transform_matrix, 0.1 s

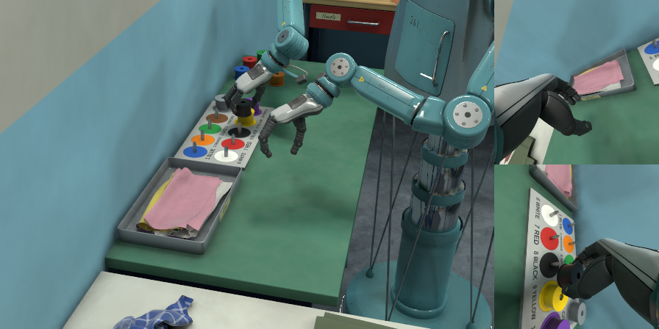R 492 -264 81, 5 -41 -91, 99 12 0, 42, tips 15 16 125, 21 74 125, 4 73 125. L 554 109 148, 13 0 -99, -99 5 -13, 50, tips 15 -15 124, 21 -79 125, 4 -79 125. Base. Camera 1188 1389 917, -34 -80 -49, -92 38 2
right matrix: -0.113 0.992 0.050 0.492 0.905 0.123 -0.408 -0.264 -0.411 -0.001 -0.912 0.081; gripper: 0.042; thumb: 0.015 0.016 0.125; index: 0.021 0.074 0.125; middle: 0.004 0.073 0.125
left matrix: -0.050 -0.990 0.134 0.554 -0.999 0.051 0.000 0.109 -0.007 -0.134 -0.991 0.148; gripper: 0.050; thumb: 0.015 -0.015 0.124; index: 0.021 -0.079 0.125; middle: 0.004 -0.079 0.125
base: 0.000 0.000 0.000

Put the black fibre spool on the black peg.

right matrix: -0.113 0.992 0.053 0.504 0.905 0.125 -0.407 -0.250 -0.410 0.002 -0.912 0.075; gripper: 0.027; thumb: 0.016 0.027 0.123; index: 0.020 0.067 0.124; middle: 0.004 0.070 0.124
left matrix: -0.051 -0.990 0.134 0.555 -0.999 0.051 -0.001 0.109 -0.006 -0.134 -0.991 0.148; thumb: 0.015 -0.014 0.124
